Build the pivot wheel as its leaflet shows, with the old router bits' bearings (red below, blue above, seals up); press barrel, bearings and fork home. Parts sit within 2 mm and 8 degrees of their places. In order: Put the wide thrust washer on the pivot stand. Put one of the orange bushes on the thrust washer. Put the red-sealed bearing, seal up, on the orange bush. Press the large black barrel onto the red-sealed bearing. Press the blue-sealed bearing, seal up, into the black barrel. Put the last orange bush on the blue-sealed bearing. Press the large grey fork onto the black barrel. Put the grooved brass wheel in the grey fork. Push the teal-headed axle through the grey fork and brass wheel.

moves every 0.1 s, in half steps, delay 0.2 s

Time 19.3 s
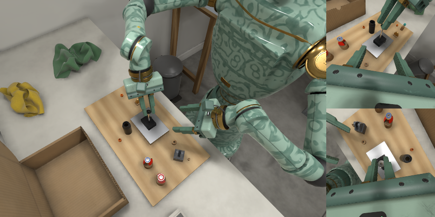C559 R489645331513591462406500467017e480605423 L512643323422557526531500595070e613645284

R500538500
R501540502
R501540502
R500540500
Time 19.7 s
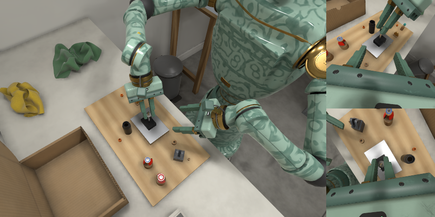C559 R489652331513591462406500467017e480610424 L512643323422557526531500595070e613645284

R498538501
R501534502
R501524502
R500516500
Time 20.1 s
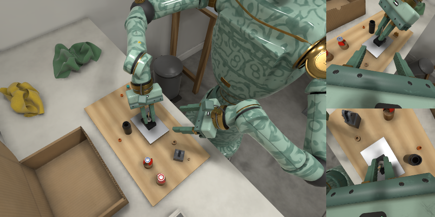C559 R489661331513591462406500467017e481614424 L512643323422557526531500595070e613645284

hold
hold
hold
R501502502500500500510
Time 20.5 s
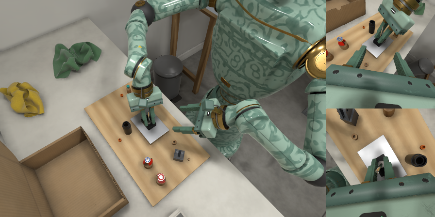C559 R489663331513591461406500467016e481616424 L512643323422557526531500595070e614645284

hold
R501502502
hold
R501500504 L497494500500500500460
R495488522 L479476496497504497460
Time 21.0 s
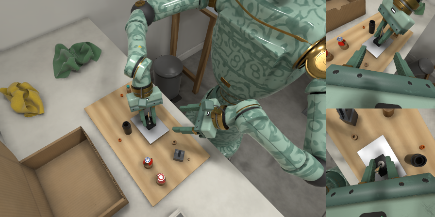C559 R489663331513591461406500467026e481616424 L512643323422557526531500595070e613645284

R489476540499502498500 L458458493496510495466
R489468547490504498500 L433458490495514491500
R494468546481508495500 L415470487495516491500
R497468544474510493500 L404486483495516491500
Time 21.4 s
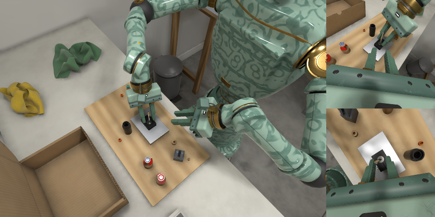C559 R487660336514591460405500468026e478615432 L506637321425560528536500593022e602639283

R498468542470512491500 L402496481495514491500
R498466542468512492500e502538588 L402506481494514492500
R500466544468512492500 L405516481494516492500
R498466545468512492500 L418542484495514494500
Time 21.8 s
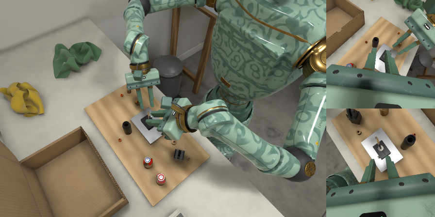C559 R487653345513580442403499476026e477621451 L485635317433566535547500589022e583630288

R498466545470510491500 L433568487496510495500
R500470538474510493500 L453588489497506497500
R501476530478508495500 L467596491496504498500
R501486517487504497500 L477592493496504498500
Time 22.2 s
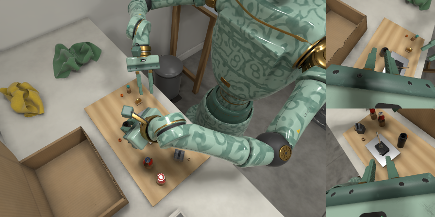C559 R486646355511564424401500485026e480626469 L469645314441570540555500583022e570627297

L483578495
R501498502499500498500 L490548498499500498500
hold
R501500502
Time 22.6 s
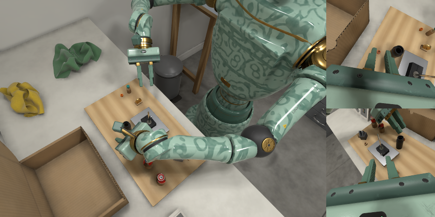C559 R486644358510558419401500488026e481627473 L464663313443572540558500582022e566631302

L503500500
hold
hold
L494512505
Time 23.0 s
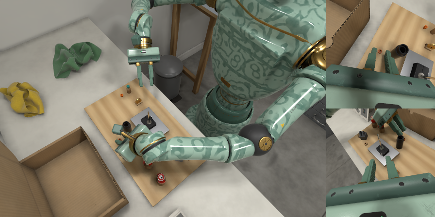C559 R486644358510557419401501488026e482627473 L464664313443572540557500582022e566631302

L486524511
L486526514
L489522512
L493516508
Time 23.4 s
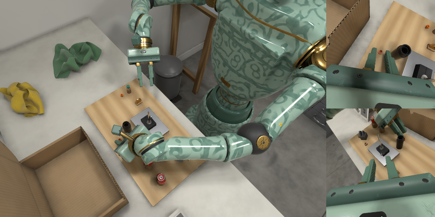C559 R486644358510557419401501488026e481627473 L462667314443572540558500582022e564632305

L495510504
hold
hold
hold
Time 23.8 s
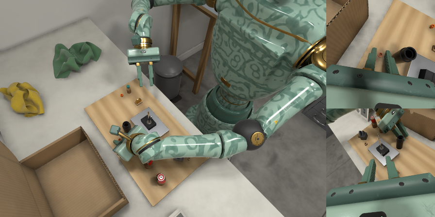C559 R486644358510557419401501488026e482627473 L461671316443572540557500582022e563632307

L501500502500500500488
hold
hold
hold
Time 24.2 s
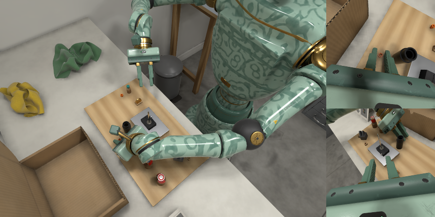C559 R486644358510557419401501488026e482627473 L461671316443572540557500582011e563632307

L502500499500500500497
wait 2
L503476500e500498497
L504452502
L508424504
L514408504
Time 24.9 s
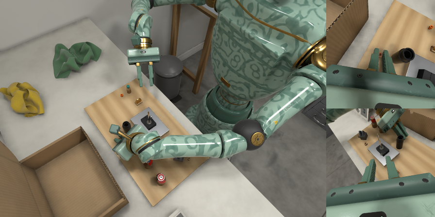C559 R486644358510557419401501488026e481627473 L461666316443572540557500582011e563631306

L517398505
L519400508500498500500
L530404512
L545414515502498499500
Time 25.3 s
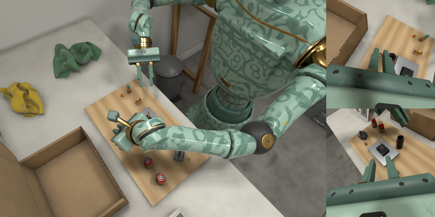C559 R486644358510557419401501488026e481627473 L464646317443572539557500582011e565623300

L567440523502496499500e541504462
L586470531500494500500
L593496533500494500500
L592514531502494499500
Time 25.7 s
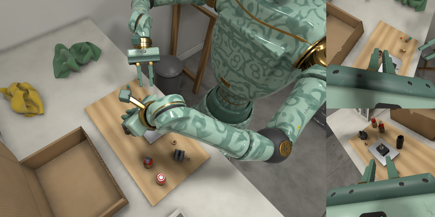C559 R486644358510557419401501488026e481627473 L477632321441572537554501584011e574623292

L574538528502496499500
L549552519502498499500
L526538510502498499500
hold
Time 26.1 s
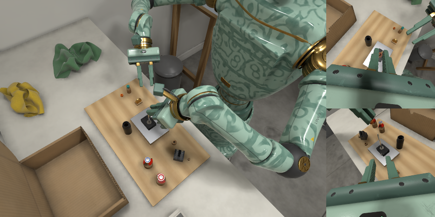C559 R486644358510557419401501488026e481627473 L492639327440572535550500586011e586631286

hold
hold
hold
L482500512
L464502522
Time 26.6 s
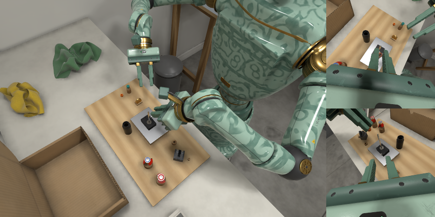C559 R486644358510557419401501488026e481627473 L493640327440572535550500587011e587632286

L467504519
L482506509
L494506502
L498506501
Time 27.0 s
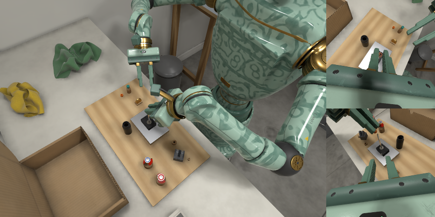C559 R486644358510557419401501488026e481627473 L487641331440572535550500587011e581632289

L500506503
L501510502
L503520500
L500534500
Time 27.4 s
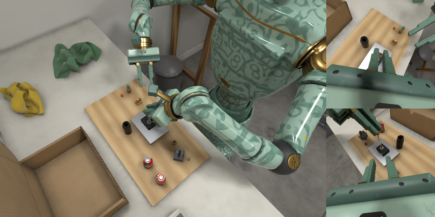C559 R486644358510557419401501488026e481627473 L487643331440572535550500587011e581633290

L498538501
L500540500
L500540500e509528511
L500538500
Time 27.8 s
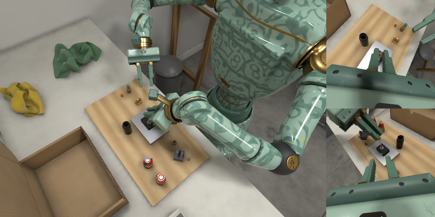C559 R486644358510557419401501488026e481627473 L487650331440572535550500587011e583637290

L498536501
L498534501
L498526501
L498516501
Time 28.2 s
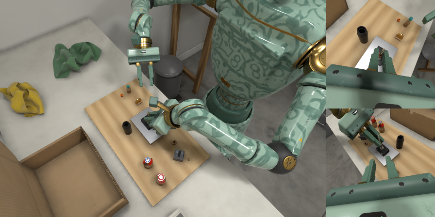C559 R486644358510557419401501488026e481627473 L487658331440572535550500587011e585642292

R500498500
hold
hold
hold
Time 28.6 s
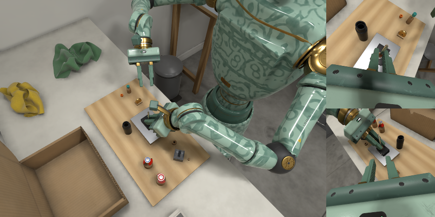C559 R486644358510557419401501488026e481627473 L487661331440572535550500587011e585643293

L498500501501500502511
hold
L498500501500500500500
hold
L512492493
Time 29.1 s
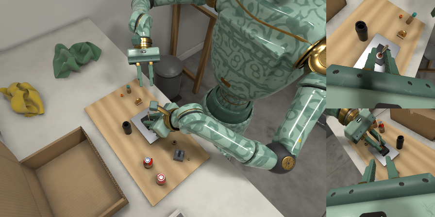C559 R486644358510557419401501488026e481627473 L487662331440572535550500587022e585643293

L531480481
L539474459501498502516
L535476436503496503500
L527484416501492504500
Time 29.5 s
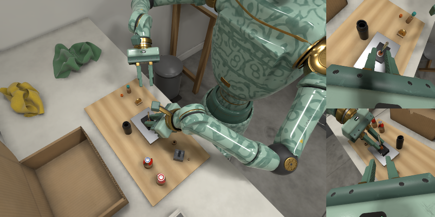C559 R486644358510557419401501488026e481627473 L490659328440572535550500587023e590642289

L521486406502490506500
L522488403504490505500
L522490400502490506500
L522488400502490506500
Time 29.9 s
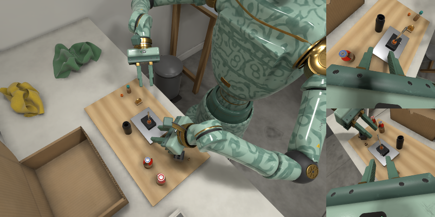C559 R486644358510557419401501488026e481627473 L496655310435569532544500590038e601640284

L521488401502490506500e532496489
L518488408502490506500
L517492419502492506500
L513492443503494503500
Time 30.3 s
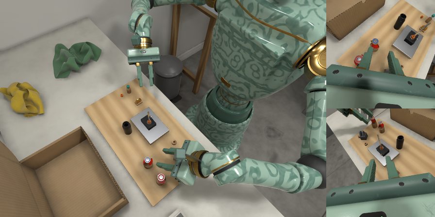C559 R486644358510557419401501488026e481627473 L501653288430565528538500593038e608638281

hold
L502498496
hold
hold
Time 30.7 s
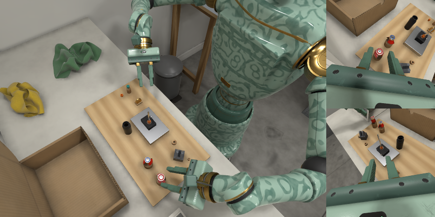C559 R486644358510557419401501488026e481627473 L503652278428564527535499594038e610637281

hold
hold
L500498503
hold
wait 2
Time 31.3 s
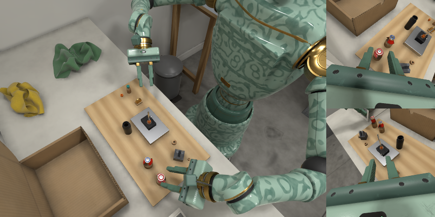C559 R486644358510557419401501488026e481627473 L503652279428564527534500594038e610637281

L487514506
L473528509
L475528507
L487518506498500501500
L497508503
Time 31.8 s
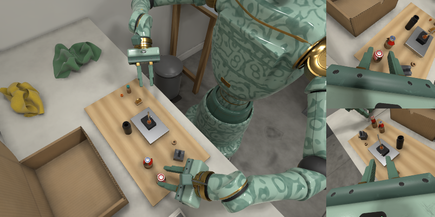C559 R486644358510558419401501488026e481627473 L499656280428564527535499594038e606639282

hold
hold
L500500500500500500476
hold
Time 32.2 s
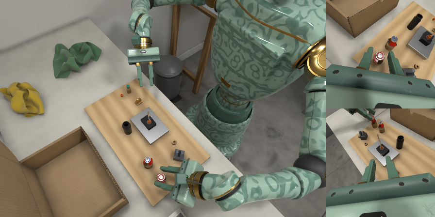C559 R486644358510557419401501488026e481627473 L498658280428564526535500594038e606640282

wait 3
L501498502
L501498502500500500504
hold
hold
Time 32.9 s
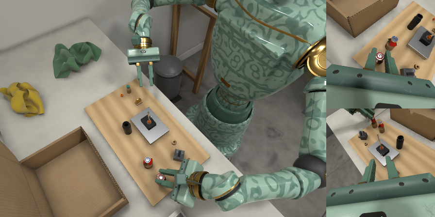C559 R486644358510557419401501488026e481627473 L498658280428564527535500594021e606640282

hold
hold
L501480504
L500464513
L499464540
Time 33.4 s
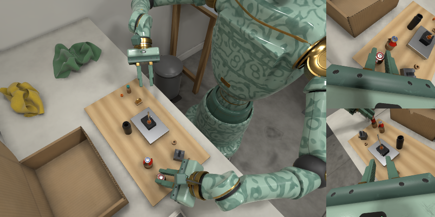C559 R486644358510558419401501488026e481627473 L498656280428564527535500594021e606639282

L496472568
L495474586
L496472593
L495472596
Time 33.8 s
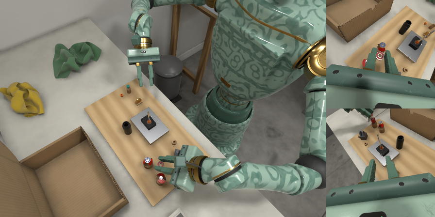C559 R486644358510557419401501488026e481627473 L497650293428564526534500594021e605638282

L495472596e469506512
L495474596
L496474593
L494476582
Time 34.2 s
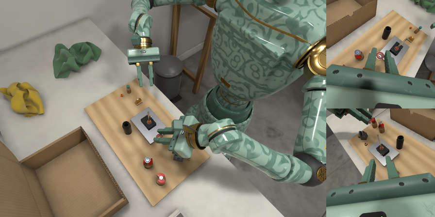C559 R486644358510557419401501488026e481627473 L496644314428564526534500594021e599639284

L496480568
L499490540
hold
L501498502
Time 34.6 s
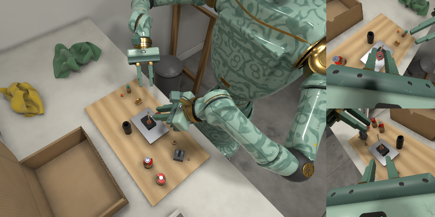C559 R486644358510557419401501488026e481627473 L495640327428564526534500594021e592638286

hold
L498498501
L485500507
L469502512
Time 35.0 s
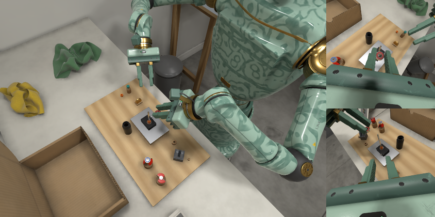C559 R486644358510557419401501488026e481627473 L494640328428564527535500594021e592638287

L464504513
L472502513
L482502507
L490504503
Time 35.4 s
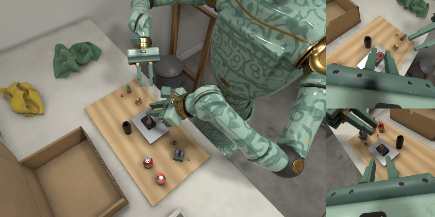C559 R486644358510558419401501488026e481627473 L488641330428564527535500594021e586638289

L497506503
L500506503
L501506502
L500508500
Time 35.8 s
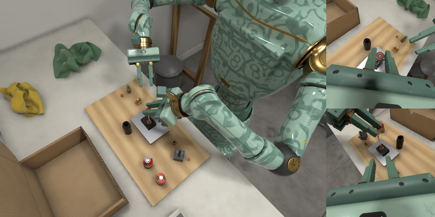C559 R486644358510557419401501488026e481627473 L486642331428564527535500594021e585639290

L502520499
L503532500
L501538502
L500540500
